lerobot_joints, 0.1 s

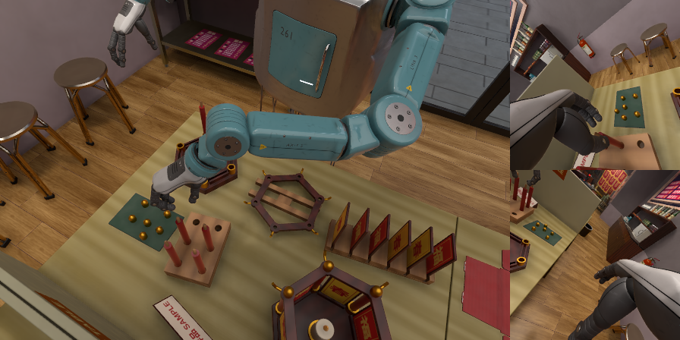R joints 19 104 -24 133 63 -47 53, 400 -380 1035, 0 0 -100, 100 0 0, 96, tips 15 -12 123, 24 105 124, 6 106 125. L joints 75 20 -65 70 60 -63 10, 627 73 989, 0 0 -100, -82 58 0, 27, tips 15 -26 125, 24 -68 125, 7 -68 125. Torso joints 342. Base. Camera 762 377 1500, -47 -38 -80, -66 75 3
{"right_j1.pos": 19.5, "right_j2.pos": 104.2, "right_j3.pos": -24.1, "right_j4.pos": 132.8, "right_j5.pos": 63.3, "right_j6.pos": -46.9, "right_j7.pos": 53.5, "right_grip.pos": 100, "right_thumb_x.pos": 15.1, "right_thumb_y.pos": -12.0, "right_thumb_z.pos": 123.1, "right_index_x.pos": 24.0, "right_index_y.pos": 105.4, "right_index_z.pos": 124.3, "right_middle_x.pos": 6.2, "right_middle_y.pos": 106.3, "right_middle_z.pos": 125.3, "left_j1.pos": 75.5, "left_j2.pos": 20.1, "left_j3.pos": -65.1, "left_j4.pos": 70.3, "left_j5.pos": 60.3, "left_j6.pos": -62.8, "left_j7.pos": 9.7, "left_grip.pos": 29, "left_thumb_x.pos": 15.1, "left_thumb_y.pos": -25.7, "left_thumb_z.pos": 124.7, "left_index_x.pos": 23.7, "left_index_y.pos": -68.3, "left_index_z.pos": 125.4, "left_middle_x.pos": 6.5, "left_middle_y.pos": -68.0, "left_middle_z.pos": 125.3, "t1.pos": 341.7, "forward.pos": 0.0, "left.pos": 0.0, "turn_left.pos": 0.0}

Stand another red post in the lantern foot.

{"right_j1.pos": 19.5, "right_j2.pos": 104.2, "right_j3.pos": -24.2, "right_j4.pos": 132.8, "right_j5.pos": 63.3, "right_j6.pos": -46.8, "right_j7.pos": 53.5, "right_grip.pos": 100, "right_thumb_x.pos": 15.1, "right_thumb_y.pos": -12.0, "right_thumb_z.pos": 123.1, "right_index_x.pos": 24.1, "right_index_y.pos": 105.5, "right_index_z.pos": 124.3, "right_middle_x.pos": 6.1, "right_middle_y.pos": 106.3, "right_middle_z.pos": 125.3, "left_j1.pos": 76.4, "left_j2.pos": 17.9, "left_j3.pos": -64.3, "left_j4.pos": 62.9, "left_j5.pos": 60.5, "left_j6.pos": -60.8, "left_j7.pos": 7.0, "left_grip.pos": 29, "left_thumb_x.pos": 15.3, "left_thumb_y.pos": -25.8, "left_thumb_z.pos": 124.8, "left_index_x.pos": 23.6, "left_index_y.pos": -69.1, "left_index_z.pos": 125.9, "left_middle_x.pos": 6.6, "left_middle_y.pos": -68.0, "left_middle_z.pos": 125.3, "t1.pos": 341.7, "forward.pos": 0.0, "left.pos": 0.0, "turn_left.pos": 0.0}
